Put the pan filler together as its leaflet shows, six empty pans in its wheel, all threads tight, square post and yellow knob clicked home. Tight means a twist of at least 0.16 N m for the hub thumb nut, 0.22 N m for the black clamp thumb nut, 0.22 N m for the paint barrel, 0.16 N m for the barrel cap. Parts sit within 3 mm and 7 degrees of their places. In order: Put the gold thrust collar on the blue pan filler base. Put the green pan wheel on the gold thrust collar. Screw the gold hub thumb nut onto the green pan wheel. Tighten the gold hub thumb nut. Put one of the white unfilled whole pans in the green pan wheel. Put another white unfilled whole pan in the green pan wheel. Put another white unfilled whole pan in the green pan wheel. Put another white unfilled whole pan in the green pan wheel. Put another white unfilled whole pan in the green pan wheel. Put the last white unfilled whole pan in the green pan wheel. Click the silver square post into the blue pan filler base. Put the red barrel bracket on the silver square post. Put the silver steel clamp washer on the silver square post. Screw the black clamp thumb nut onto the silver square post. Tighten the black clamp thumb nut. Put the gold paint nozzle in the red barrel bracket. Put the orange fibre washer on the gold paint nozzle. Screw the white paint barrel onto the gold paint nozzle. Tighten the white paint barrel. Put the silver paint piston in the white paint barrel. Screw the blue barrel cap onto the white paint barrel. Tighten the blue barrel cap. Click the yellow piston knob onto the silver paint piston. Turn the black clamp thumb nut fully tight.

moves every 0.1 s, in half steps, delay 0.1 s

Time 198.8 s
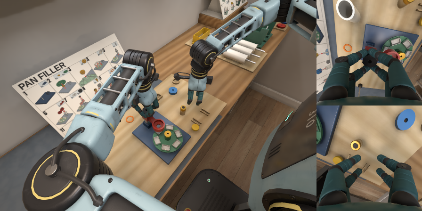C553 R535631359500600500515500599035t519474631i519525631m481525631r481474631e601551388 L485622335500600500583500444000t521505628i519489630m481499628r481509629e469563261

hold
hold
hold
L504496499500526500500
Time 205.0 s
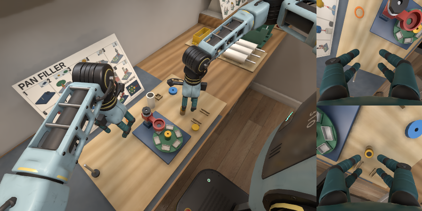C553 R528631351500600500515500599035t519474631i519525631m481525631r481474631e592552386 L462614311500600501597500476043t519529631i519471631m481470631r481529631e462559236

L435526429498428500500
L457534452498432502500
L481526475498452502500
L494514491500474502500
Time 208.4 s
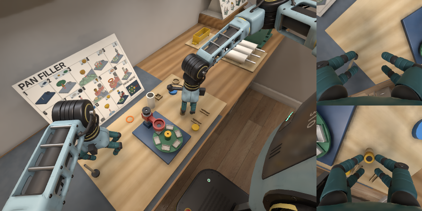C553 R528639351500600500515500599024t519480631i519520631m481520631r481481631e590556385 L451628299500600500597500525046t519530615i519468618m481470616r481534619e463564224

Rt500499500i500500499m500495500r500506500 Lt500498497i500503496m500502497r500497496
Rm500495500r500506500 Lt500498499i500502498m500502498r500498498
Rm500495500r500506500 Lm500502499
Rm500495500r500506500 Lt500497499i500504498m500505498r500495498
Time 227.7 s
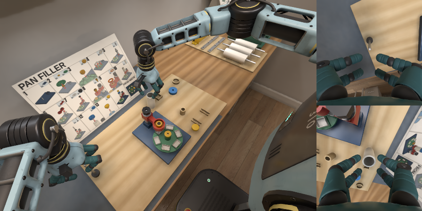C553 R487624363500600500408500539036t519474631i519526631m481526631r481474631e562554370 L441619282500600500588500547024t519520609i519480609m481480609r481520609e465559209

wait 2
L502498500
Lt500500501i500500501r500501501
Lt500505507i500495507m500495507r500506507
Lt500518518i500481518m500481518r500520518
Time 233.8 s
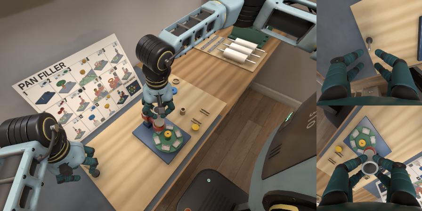C553 R497607325500600501401500487010t519489630i519515630m481515630r481486631e561545367 L441618282500600500588500547024t519520631i519480631m481479631r481520631e465559210

R502506502501500504500i501478490m501478490r501523488
R502510502i501478489m501479490r501523488
R502512500i501478490m501479490r501523488
R504512501i501478490m501479490r501523488
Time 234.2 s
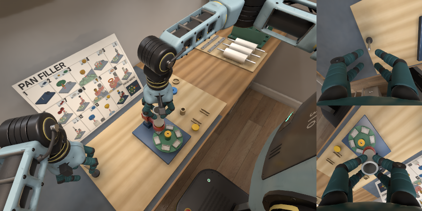C553 R497608325498600501401498487010t519489630i519515630m481515630r481486631e561545368 L441618282500600500588500547024t519520631i519480631m481479631r481520631e465559210

R504512501i501478490m501479490r501523488
R504512501t498510496i501478489m501479490r501523488
Ri501478489m501479490r501523488
Ri502478490m502479490r502523488
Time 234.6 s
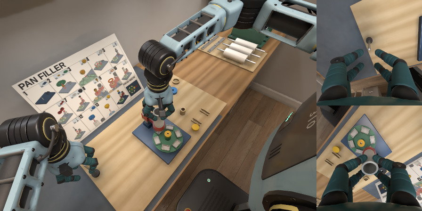C553 R497611325498600501401498487010t519489630i519515630m481515630r481486631e561546368 L441618282500600500588500547024t519520631i519480631m481479631r481520631e465559210

Ri502478490m502478490r502523488
Ri502478490m502478490r502523488
Ri502478490m502478490r502523488
R502500500500508500500i502478490m502478490r502523488
R502500498500546500500i502478490m502478490r502523488e497492495
R502502498500590500500i502478490m502478490r502523488
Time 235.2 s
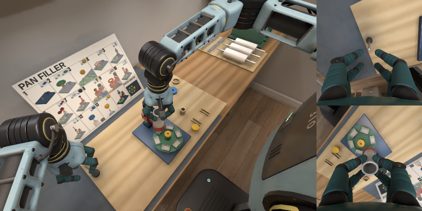C553 R497611325498600501401498488010t519488630i519515630m481515630r481486631e561546368 L441618282500600500588500547024t519520631i519480631m481479631r481520631e465559210

R502502498500622502500i502478489m502478489r502523487
R502502500500634500500i502479489m502478489r502523487
R500500500500636500500i502479490m502478490r502523488
R500500500500636500500i502479490m502478489r502523488
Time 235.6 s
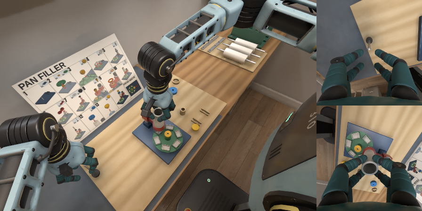C553 R497611325499600502412498548010t519488630i519514630m481515630r481486630e560545367 L441618282500600500588500547024t519520631i519480631m481479631r481520631e465559210

R502500500500638502500i502479490m502478489r502523488
R502500500500638502500i502479490m502478489r502523488e497490495
R502500502500638500500i502479490m502478489r502523488
R502500502500638500500i502479490m502478489r502523488
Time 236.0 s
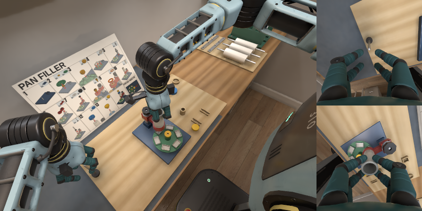C553 R497611325500600502477498597010t519488630i519514630m481515630r481486630e559544366 L441618282500600500588500547024t519520631i519480631m481479631r481520631e465559210

R502500502500638500500i502479490m502479490r502524488
R502500502500636500500i502479490m502479490r502524488
R502500502500636500500i502479490m502478490r502524488
R504500503500636500500i502479490m502478490r502524488e499486496
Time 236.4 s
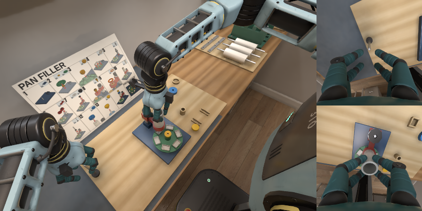C553 R497611325502600501556498583010t519488630i519514630m481515630r481486630e559542366 L441618282500600500588500547024t519520631i519480631m481479631r481520631e465559210

R504500503500638500500i502479490m502478489r502524488
R504500503500638500500i502479490m502478489r502524488
R504500503500638500500i502479490m502478489r502524488
R504500503500638500500i502479490m502478489r502524488
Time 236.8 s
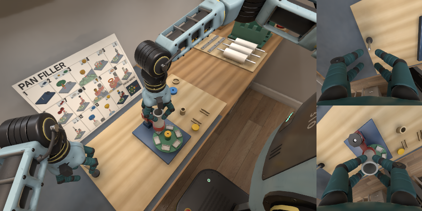C553 R497612325502600499599499514010t519488630i519514630m481515630r481486630e560540365 L441618282500600500588500547024t519520631i519480631m481479631r481520631e465559210

R506500501500638500500i502479490m502478489r502524488
R506500501500636500500i502479490m502478489r502524488
R504500501498636500500i502479490m502478489r502524488e501478494
R504500501498636500500i502479490m502478489r502524488
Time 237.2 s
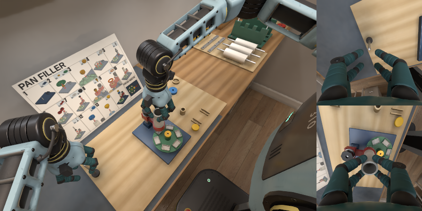C553 R497612325500600498577499437010t519488630i519514630m481515630r481486630e560537365 L441618282500600500588500547024t519520631i519480631m481479631r481520631e465559210

R504500501500638500500i502479490m502478489r502524488
R504500499500638500500i502479490m502478489r502524488
R504500499500638500500i502479490m502478489r502524488
R504500499498630500500i502479490m502478489r502524488
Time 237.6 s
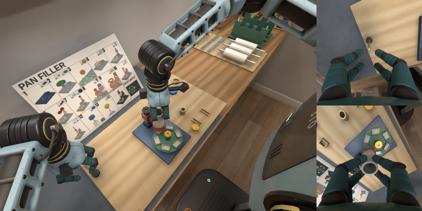C553 R497612325499600498516498401010t519488630i519514630m481515630r481486630e561533364 L441618282500600500588500547024t519520631i519480631m481479631r481520631e465559210

R504500501498592500500i502479490m502478489r502524488
Ri502479490m502478489r502524488
Ri502479490m502478489r502524488
Ri502479490m502478489r502524488
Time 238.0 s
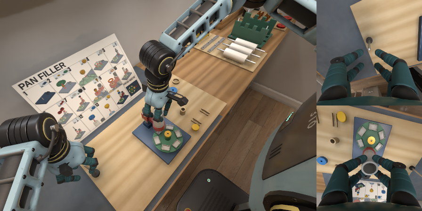C553 R497612325498600499448498415010t519488630i519514630m481515630r481486630e561530363 L441618282500600500588500547024t519520631i519480631m481479631r481520631e465559210

Ri502479490m502478489r502524488
Rt499508497i501484493m501483493r501518492
Rt500503499i500494498m500494498r500506498
R504498501t500499500i500501500m500501500r500499500
Rt500497500i500503500m500503500r500497500
R504498501500492500500t500495500i500504500m500504500r500495500
R502496498502452498500t500489500i500508500m500508500r500491500
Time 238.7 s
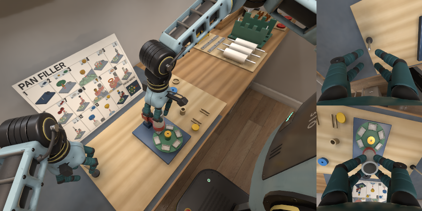C553 R497612325498600499447498415015t519486630i519517631m481517631r481484631e561530363 L441618282500600500588500547024t519520631i519480631m481479631r481520631e465559210

R502496498503408496500t499489500i500509500m500510500r500493500
R502496498503374496500t500494500m500508500r500496500
R502498500502362498500i500501500m500501500
R502498500502358500500m500498500
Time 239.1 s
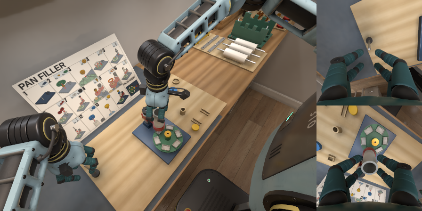C553 R497611325500600500489500401034t519475630i519526631m481526631r481476631e560532363 L441618282500600500588500547024t519520631i519480631m481479631r481520631e465559210

R502498500500358502500
R502498500500358502500
R502500500500358500500
R502500500500358500500
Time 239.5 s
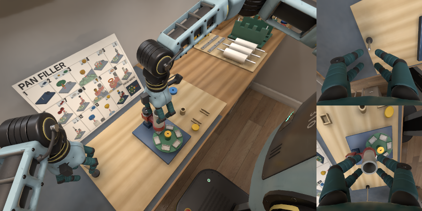C553 R497611325500600500568500427033t519476630i519525631m481525631r481476631e560536365 L441618282500600500588500547024t519520631i519480631m481479631r481520631e465559210

R502500500500358500500e500512502
R502498500500358502500
R502498500500358502500
R502498500500358502500
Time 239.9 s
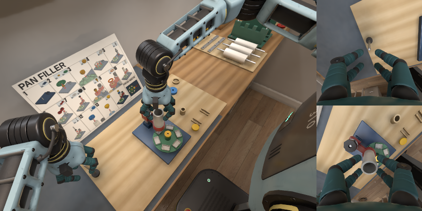C553 R497611325500600500600500504033t519476630i519525631m481525631r481476631e560539366 L441619282500600500588500547024t519520631i519480631m481479631r481520631e465559210

R502500500500358502500
R502500500500358502500
R502500498502358502500
R502500498500358500500
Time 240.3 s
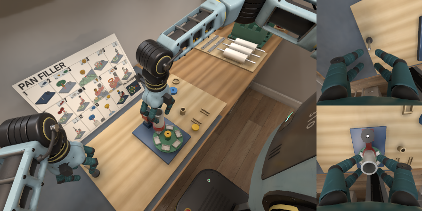C553 R497611326500600500562500578033t519476630i519525631m481525631r481476631e560542366 L441618282500600500588500547024t519520631i519480631m481479631r481520631e465559210

R504498499500358500500
R504498499500358500500e498506500
R504500499500358502500
R504500499500358502500
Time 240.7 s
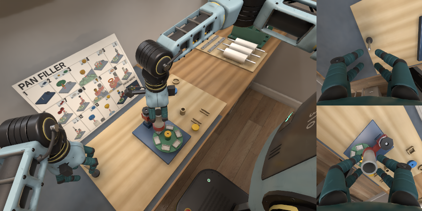C553 R497611325500600500481500598033t519476630i519525631m481525631r481476631e560544367 L441618282500600500588500547024t519520631i519480631m481479631r481520631e465559210

R504500499500358500500
R502498500500358500500
R502498500500358500500
R504498501500358500500
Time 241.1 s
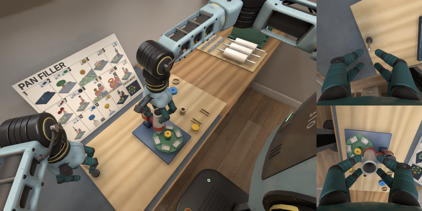C553 R497611325500600500419500559033t519476630i519525631m481525631r481476631e560545367 L441618282500600500588500547024t519520631i519480631m481479631r481520631e465559210

R504500501500366500500t500503500i500496500m500496500r500505500
R504500499500406500500
R504502499500452500500t500503500m500496500
Rt500503500i500496500m500496500r500504500
